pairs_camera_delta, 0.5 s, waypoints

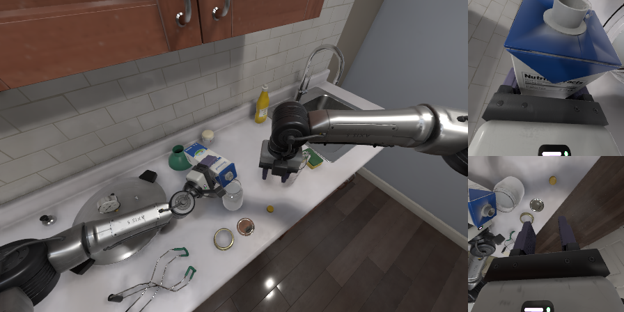R 114 49 488, 0 64 77, 98 15 -13, 42. L -74 39 627, 49 -63 60, 17 75 64, 67. Base. Head -15 50. Camera 664, 0 -64 -77

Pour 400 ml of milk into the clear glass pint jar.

R: position x=+0 y=+0 z=+0 | L: position x=+4 y=+4 z=-1 rotation rx=-7.9 ry=+6.4 rz=-5.4 grip=-3 | base forward=+0 left=+0 turn_left=+0.0
